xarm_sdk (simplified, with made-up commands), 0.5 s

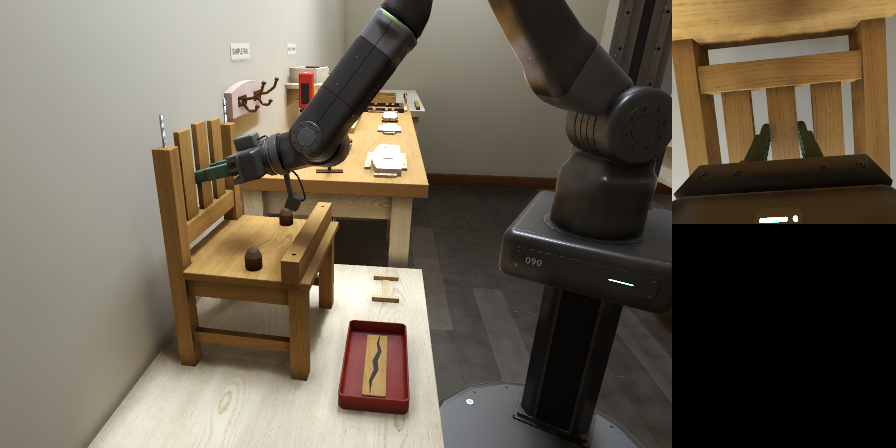R 413 -593 316, 39 -88 -28, 91 40 0, 37. Base. Camera 942 35 531, -78 -51 -37, -55 83 1
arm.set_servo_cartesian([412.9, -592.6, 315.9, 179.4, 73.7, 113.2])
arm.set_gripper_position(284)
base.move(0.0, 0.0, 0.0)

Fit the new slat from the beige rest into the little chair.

arm.set_servo_cartesian([413.0, -592.2, 312.5, 179.4, 73.6, 113.3])
arm.set_gripper_position(377)
base.move(0.1, 0.2, 0.0)
